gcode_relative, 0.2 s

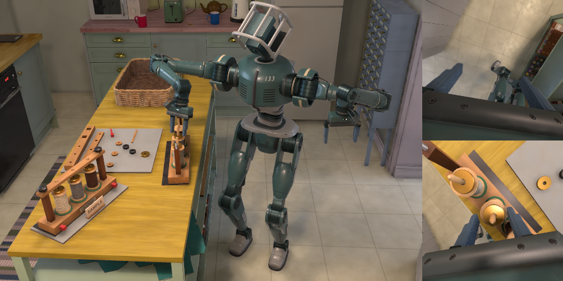R 438 -249 163, 27 -1 -96, -1 -100 0, 54. L 289 441 219, 0 1 -100, 48 -87 -1, 110. Base. Camera 1911 735 1179, -75 -41 -52, -47 88 -3

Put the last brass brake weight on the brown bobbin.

T1 G91 G1 X2.4 Y-4.3 Z22.2 A0.0 B0.0 C-1.2 S54.1
